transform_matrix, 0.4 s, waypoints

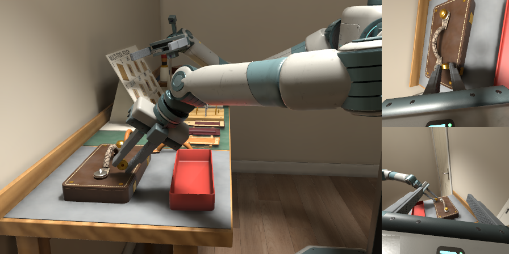R 710 -15 283, 24 97 -7, 93 -25 -26, 128. L 698 385 69, 64 -20 -74, -76 -31 -57, 23. Base. Camera 455 1162 398, 11 -95 -29, -99 -11 0
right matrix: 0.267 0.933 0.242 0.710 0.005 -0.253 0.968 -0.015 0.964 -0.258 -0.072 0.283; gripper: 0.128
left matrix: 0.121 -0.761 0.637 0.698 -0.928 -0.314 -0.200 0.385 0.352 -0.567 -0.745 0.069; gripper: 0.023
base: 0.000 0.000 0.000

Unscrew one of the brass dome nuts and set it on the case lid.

right matrix: 0.267 0.933 0.242 0.710 0.004 -0.253 0.968 -0.015 0.964 -0.258 -0.071 0.283
left matrix: 0.156 -0.752 0.641 0.701 -0.601 -0.587 -0.542 0.391 0.784 -0.301 -0.543 0.071; gripper: 0.000
